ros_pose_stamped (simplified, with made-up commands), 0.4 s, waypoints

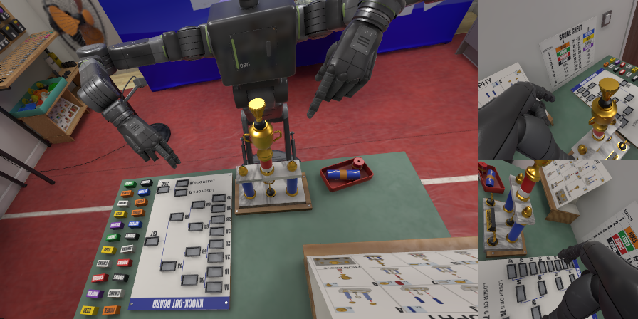R 422 -300 1152, 0 1 -100, 64 77 1, 96, tips 15 -12 123, 24 106 124, 7 106 125, -10 40 66, -21 39 59. L 446 124 1318, -13 -43 -90, -95 32 -2, 72, tips 15 12 123, 15 -105 123, 6 -43 74, -10 -40 66, -21 -39 59. Base. Camera 831 22 1641, -59 -15 -80, 0 98 -18
right_pose: {position: {x: 0.4219, y: -0.2997, z: 1.1524}, orientation: {x: 0.343, y: 0.940, z: 0.003, w: 0.001}}
right_gripper: {position: 0.0960}
right_thumb: {thumb_x: 0.0147, thumb_y: -0.0119, thumb_z: 0.1231}
right_index: {index_x: 0.0235, index_y: 0.1057, index_z: 0.1243}
right_middle: {middle_x: 0.0066, middle_y: 0.1064, middle_z: 0.1253}
right_ring: {ring_x: -0.0099, ring_y: 0.0401, ring_z: 0.0657}
right_little: {little_x: -0.0210, little_y: 0.0392, little_z: 0.0594}
left_pose: {position: {x: 0.4459, y: 0.1240, z: 1.3179}, orientation: {x: 0.565, y: -0.793, z: 0.140, w: 0.181}}
left_gripper: {position: 0.0718}
left_thumb: {thumb_x: 0.0149, thumb_y: 0.0124, thumb_z: 0.1229}
left_index: {index_x: 0.0146, index_y: -0.1053, index_z: 0.1235}
left_middle: {middle_x: 0.0061, middle_y: -0.0434, middle_z: 0.0737}
left_ring: {ring_x: -0.0101, ring_y: -0.0402, ring_z: 0.0658}
left_little: {little_x: -0.0214, little_y: -0.0389, little_z: 0.0593}
base: {forward: 0.0000, left: 0.0000, turn_left: 0.000}

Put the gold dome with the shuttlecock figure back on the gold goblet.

right_pose: {position: {x: 0.4217, y: -0.2994, z: 1.1524}, orientation: {x: 0.343, y: 0.939, z: 0.003, w: 0.001}}
right_thumb: {thumb_x: 0.0148, thumb_y: -0.0122, thumb_z: 0.1232}
right_middle: {middle_x: 0.0066, middle_y: 0.1067, middle_z: 0.1253}
right_ring: {ring_x: -0.0100, ring_y: 0.0400, ring_z: 0.0655}
right_little: {little_x: -0.0214, little_y: 0.0392, little_z: 0.0588}
left_pose: {position: {x: 0.4132, y: 0.2468, z: 1.3121}, orientation: {x: 0.519, y: -0.840, z: 0.089, w: 0.132}}
left_thumb: {thumb_x: 0.0150, thumb_y: 0.0127, thumb_z: 0.1226}
left_index: {index_x: 0.0147, index_y: -0.1054, index_z: 0.1235}
left_middle: {middle_x: 0.0061, middle_y: -0.0435, middle_z: 0.0738}
left_ring: {ring_x: -0.0103, ring_y: -0.0403, ring_z: 0.0649}
left_little: {little_x: -0.0211, little_y: -0.0389, little_z: 0.0594}
